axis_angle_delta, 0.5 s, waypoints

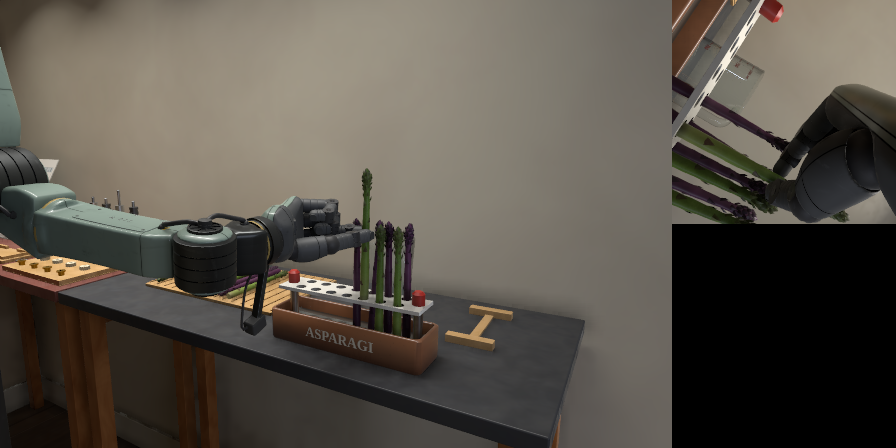R 89 -571 202, 22 -97 -1, 97 22 11, 0, tips 20 45 149, 21 71 150, 8 54 78, -13 51 69. Base. Camera -639 -500 354, 98 -5 -18, -5 -100 0

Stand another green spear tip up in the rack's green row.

position: 0.1 0.2 -5.1; rotation: -0.80 0.59 0.02 0.9; gripper: 0.0; thumb: 0.1 0.7 -0.2; index: 0.1 -0.6 -0.2; middle: 0.0 0.0 0.0; ring: 0.0 -0.1 0.0
base: 0.0 0.0 0.0
